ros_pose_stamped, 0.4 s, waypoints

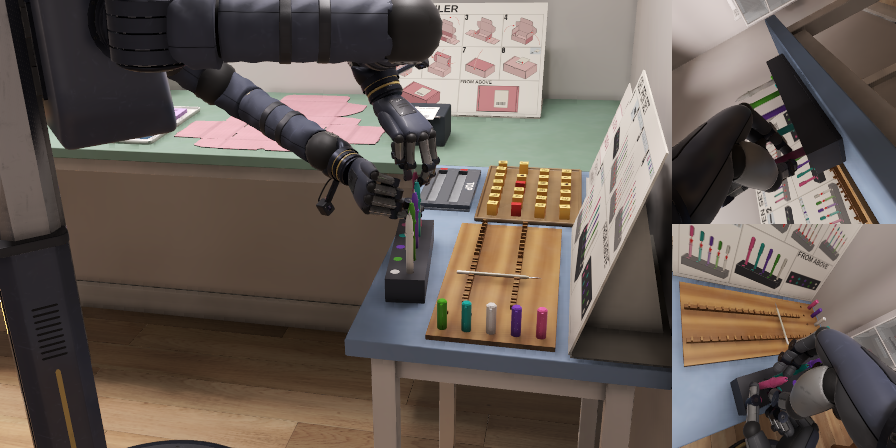R 495 -180 129, 0 0 -100, 13 -99 0, 20, tips 14 29 125, 24 64 125, 6 65 126, -10 40 66, -22 40 59. L 493 -182 67, 72 -64 -26, 66 75 0, 0, tips 16 -36 124, 16 -56 125, 6 -45 63, -10 -43 56, -22 -42 51. Base. Camera -205 -1308 615, 40 83 -39, 89 -45 -5
right_pose: {position: {x: 0.4945, y: -0.1801, z: 0.1292}, orientation: {x: 0.998, y: 0.067, z: 0.000, w: 0.001}}
right_gripper: {position: 0.0202}
right_thumb: {thumb_x: 0.0145, thumb_y: 0.0294, thumb_z: 0.1246}
right_index: {index_x: 0.0238, index_y: 0.0644, index_z: 0.1254}
right_middle: {middle_x: 0.0063, middle_y: 0.0648, middle_z: 0.1257}
right_ring: {ring_x: -0.0098, ring_y: 0.0404, ring_z: 0.0660}
right_little: {little_x: -0.0219, little_y: 0.0398, little_z: 0.0589}
left_pose: {position: {x: 0.4927, y: -0.1821, z: 0.0667}, orientation: {x: 0.281, y: 0.741, z: -0.217, w: 0.570}}
left_gripper: {position: 0.0000}
left_thumb: {thumb_x: 0.0156, thumb_y: -0.0365, thumb_z: 0.1236}
left_index: {index_x: 0.0165, index_y: -0.0556, index_z: 0.1248}
left_middle: {middle_x: 0.0063, middle_y: -0.0448, middle_z: 0.0629}
left_ring: {ring_x: -0.0104, ring_y: -0.0433, ring_z: 0.0560}
left_little: {little_x: -0.0221, little_y: -0.0422, little_z: 0.0505}
base: {forward: 0.0000, left: 0.0000, turn_left: 0.000}

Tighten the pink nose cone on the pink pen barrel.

right_pose: {position: {x: 0.4937, y: -0.1806, z: 0.1294}, orientation: {x: 0.928, y: 0.373, z: 0.000, w: 0.001}}
right_thumb: {thumb_x: 0.0145, thumb_y: 0.0300, thumb_z: 0.1241}
right_index: {index_x: 0.0238, index_y: 0.0643, index_z: 0.1254}
right_ring: {ring_x: -0.0098, ring_y: 0.0404, ring_z: 0.0664}
right_little: {little_x: -0.0209, little_y: 0.0388, little_z: 0.0599}
left_pose: {position: {x: 0.4932, y: -0.1831, z: 0.0663}, orientation: {x: 0.281, y: 0.741, z: -0.218, w: 0.570}}
left_gripper: {position: 0.0001}
left_thumb: {thumb_x: 0.0188, thumb_y: -0.0495, thumb_z: 0.1196}
left_index: {index_x: 0.0181, index_y: -0.0447, index_z: 0.1208}
left_ring: {ring_x: -0.0106, ring_y: -0.0436, ring_z: 0.0559}
left_little: {little_x: -0.0217, little_y: -0.0422, little_z: 0.0504}
